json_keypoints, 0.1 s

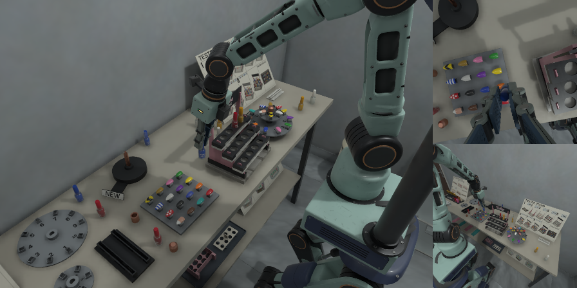R 445 151 202, 24 2 -97, 4 -100 -2, 13. Base. Camera -21 687 796, 46 -60 -65, -79 -61 0
{"arm": {"points": [416.2, 148.0, 318.1, 444.1, 167.2, 201.8, 445.3, 134.5, 201.3]}, "base": [0.0, 0.0, 0.000]}

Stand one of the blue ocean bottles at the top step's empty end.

{"arm": {"points": [412.4, 97.0, 328.3, 440.0, 113.1, 211.8, 441.0, 85.2, 211.5]}, "base": [-0.2, 0.2, 0.000]}
